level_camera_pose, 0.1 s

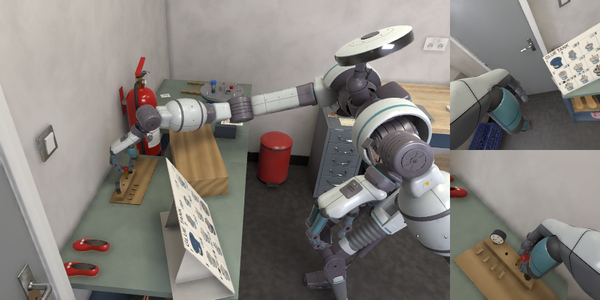R -398 920 1208, 0 100 0, -98 0 -20, 12, tips 21 41 153, 34 73 154, 9 74 155. L 262 623 579, 0 100 0, 95 0 33, 40, tips 21 -27 153, 30 -88 155, 6 -88 154. Base. Camera 1006, 2 56 83, 100 -3 0
R400730552500600500402500480012t500500500i500500500m500500500 L566656395500600500595500533040t500500500i500500500m500500500 B500500500

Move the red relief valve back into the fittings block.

R400730552500600500402500480000t501514496i499494498m500493497 L565656395500600500595500533041
